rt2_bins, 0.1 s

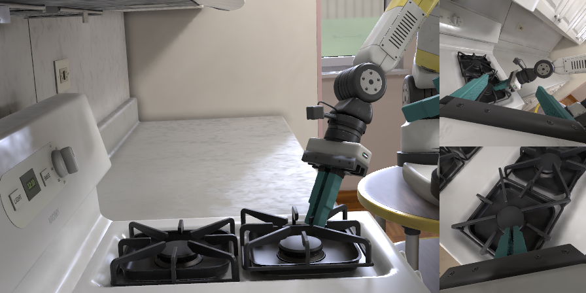R 447 356 959, 37 37 -85, 70 -71 0, 6. L 293 472 1183, 67 -65 -35, -61 -75 24, 110. Camera 593 1373 1307, 2 -98 -20, -100 -1 -5

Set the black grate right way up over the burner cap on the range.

0 127 128 124 128 128 128 255 128 128 128 128 128 128 0
